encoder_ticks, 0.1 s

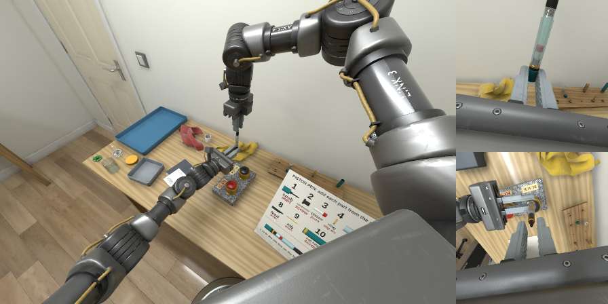R joints 112 22 -122 83 -70 23 -62, 598 -240 318, 0 -2 -100, 52 -85 1, 16. L joints 39 -7 -60 56 -8 11 -152, 598 -237 194, 43 -90 0, -90 -43 0, 12. Torso joints 875. Base. Head -20 48. Camera 125 -27 749, 63 -23 -74, -34 -94 0
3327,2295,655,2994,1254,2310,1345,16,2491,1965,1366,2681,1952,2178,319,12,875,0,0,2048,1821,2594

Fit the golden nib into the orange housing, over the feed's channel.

3352,2319,661,3014,1235,2316,1363,19,2491,1965,1365,2682,1953,2176,318,0,874,0,0,2048,1821,2594
